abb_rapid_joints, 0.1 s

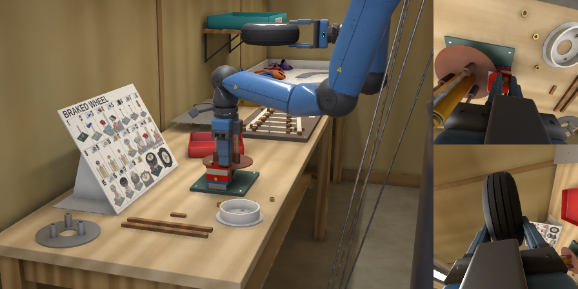R joints 84 -8 124 89 -87 26, 334 -493 402, 100 5 0, 0 0 -100, 68. L joints -24 10 88 0 -99 -162, 465 44 99, 0 0 -100, 11 99 0, 18. Torso joints 818. Camera 179 1456 556, 21 -94 -28, -98 -21 -1
T_ROB_R: MoveAbsJ [83.9,-7.8,123.7,88.5,-87.2,25.8], vmax, fine, tool0;
T_ROB_R: g_MoveTo 67.8;
T_ROB_L: MoveAbsJ [-24.1,10.3,88.4,-0.1,-98.7,-162.2], vmax, fine, tool0;
T_ROB_L: g_MoveTo 18.0;
Set_torso [817.9];

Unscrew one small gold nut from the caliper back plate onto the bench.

T_ROB_R: MoveAbsJ [84.0,-8.2,123.4,90.0,-86.7,25.0], vmax, fine, tool0;
T_ROB_R: g_MoveTo 57.7;
T_ROB_L: MoveAbsJ [-24.0,10.1,88.6,0.0,-98.6,-162.1], vmax, fine, tool0;
T_ROB_L: g_MoveTo 0.0;
